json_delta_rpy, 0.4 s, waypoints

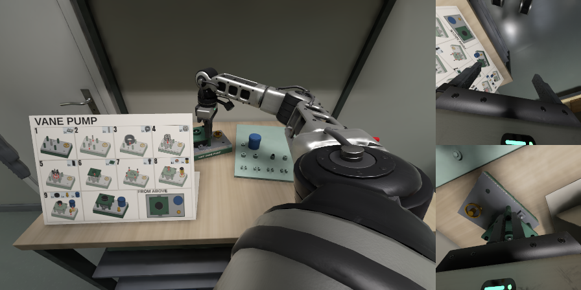R 452 -468 109, 1 0 -100, -41 91 0, 15. L 402 39 288, 0 0 -100, 0 100 0, 110. Base. Head -52 36. Camera 94 -69 439, 50 -64 -59, -79 -62 0

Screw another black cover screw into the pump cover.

{"right": {"position": {"x": 0.1, "y": 0.0, "z": 0.0}, "rotation": {"roll": -0.2, "pitch": 0.4, "yaw": 24.7}}, "left": {"position": {"x": -0.2, "y": -1.1, "z": 0.0}}, "head": {"pan": 0.1, "tilt": 0.0}}
